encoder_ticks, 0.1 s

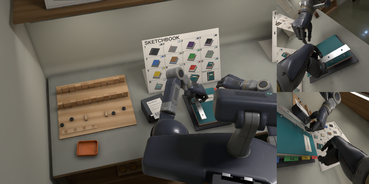R joints 2 49 -19 42 78 -61 -98, 659 27 97, 38 41 -83, 4 89 45, 9, tips 15 30 124, 15 64 126, 6 44 74, -10 40 66, -21 39 60. L joints 14 42 -15 62 47 -92 -57, 558 135 70, -13 -7 -99, -43 90 0, 9, tips 18 -30 106, 18 -63 107, 6 -45 64, -10 -42 57, -21 -41 52. Torso joints 602. Base. Camera -494 141 1422, 61 18 -77, 23 -97 -4
2068,2600,1832,2527,2938,1359,930,9,15,30,124,15,64,126,6,44,74,-10,40,66,-21,39,60,2209,2525,1872,2759,2586,1004,1399,9,18,-30,106,18,-63,107,6,-45,64,-10,-42,57,-21,-41,52,602,0,0,2048

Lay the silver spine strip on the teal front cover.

2068,2600,1832,2527,2938,1359,930,9,15,30,124,16,64,126,6,44,74,-10,40,66,-21,39,60,2221,2506,1878,2757,2595,1016,1363,6,17,-31,105,18,-60,106,6,-45,64,-10,-42,57,-21,-41,52,602,0,0,2048
